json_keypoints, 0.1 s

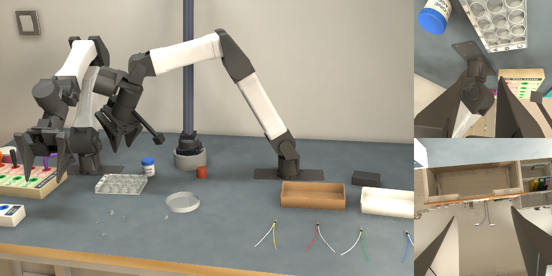R 356 -296 121, 86 3 -51, -7 100 -6, 75. L 149 -158 119, -29 -48 -83, 85 -53 0, 45. Camera 1436 312 669, -91 -16 -37, -15 99 -5
{"right": {"points": [253.4, -298.9, 182.9, 359.6, -342.9, 124.3, 353.0, -248.3, 118.4]}, "left": {"points": [184.0, -100.5, 218.4, 176.5, -175.2, 119.2, 120.9, -140.6, 119.0]}}

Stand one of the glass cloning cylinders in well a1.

{"right": {"points": [253.4, -298.9, 182.9, 359.6, -342.8, 124.3, 353.0, -248.2, 118.4]}, "left": {"points": [183.6, -99.3, 218.6, 177.0, -172.9, 118.5, 121.1, -138.8, 118.5]}}
